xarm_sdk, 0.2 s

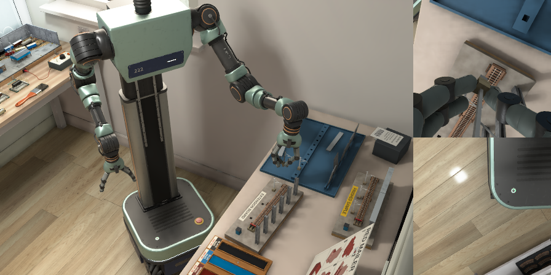R 99 -241 670, 0 0 -100, -1 100 0, 126, tips 0 -75 146, 12 74 147, -12 74 147. L 562 313 915, 2 -13 -99, 62 78 -9, 9, tips 0 10 145, 12 -13 145, -12 -20 147. Base. Camera 1613 -503 2139, -70 33 -64, 45 89 -4
right.set_servo_cartesian([99.0, -240.7, 669.8, -179.8, -0.3, -179.5])
right.set_gripper_position(850)
right.move_thumb(0.0, -74.9, 145.6)
right.move_index(11.5, 73.7, 146.7)
right.move_middle(-11.5, 73.7, 146.7)
left.set_servo_cartesian([562.1, 313.1, 914.6, -174.6, 5.3, 142.1])
left.set_gripper_position(61)
left.move_thumb(0.0, 9.9, 145.0)
left.move_index(11.5, -12.5, 144.7)
left.move_middle(-11.5, -20.1, 146.7)
base.move(0.0, 0.0, 0.0)

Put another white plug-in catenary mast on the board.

right.set_servo_cartesian([98.9, -240.6, 669.9, -179.9, -0.2, -179.5])
left.set_servo_cartesian([585.5, 264.2, 918.3, -174.6, 5.3, 141.2])
left.set_gripper_position(0)
left.move_thumb(0.0, 5.9, 143.5)
left.move_index(11.5, -7.8, 142.7)
left.move_middle(-11.5, -20.2, 146.7)
